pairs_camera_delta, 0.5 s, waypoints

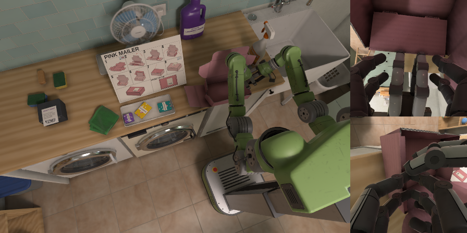R 418 -210 1206, -64 42 64, -72 -7 -69, 0, tips 18 -2 144, 18 6 147, -18 7 147, -18 -1 145. L 417 -216 1183, 54 17 83, -31 -88 37, 75, tips 18 46 147, 18 -45 147, -18 -44 147, -18 46 147. Base. Camera 2021, 2 -36 -93

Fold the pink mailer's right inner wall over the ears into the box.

R: position x=+0 y=+2 z=+4 rotation rx=-0.1 ry=+0.4 rz=-0.1 thumb thumb_x=+0 thumb_y=+25 thumb_z=-17 index index_x=+0 index_y=-41 index_z=-33 middle middle_x=+0 middle_y=-42 middle_z=-32 ring ring_x=+0 ring_y=+37 ring_z=-30 | L: position x=-70 y=+20 z=-31 rotation rx=-8.5 ry=-9.8 rz=-11.4 grip=-18 thumb thumb_x=+0 thumb_y=-9 thumb_z=+0 index index_x=+0 index_y=+10 index_z=+0 middle middle_x=+0 middle_y=+8 middle_z=+0 ring ring_x=+0 ring_y=-11 ring_z=+0 | base forward=+0 left=+0 turn_left=+0.0
